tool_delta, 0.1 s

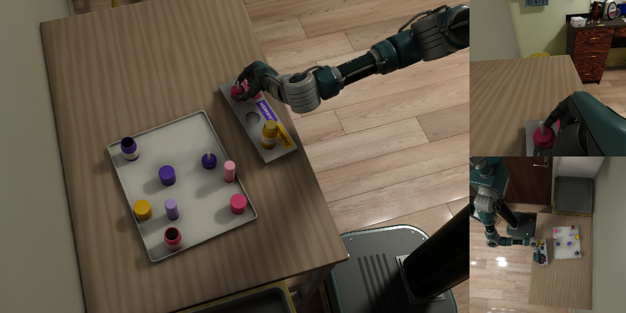R 34 1035 732, -64 77 1, 2 0 100, 19, tips 15 23 125, 15 69 125, 7 44 65, -10 41 58, -21 41 52. Camera 1896, 2 89 46, 100 -2 0

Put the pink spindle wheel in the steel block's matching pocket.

R498500502500500500485t500507499i501493498m500500500r500500500l501500500
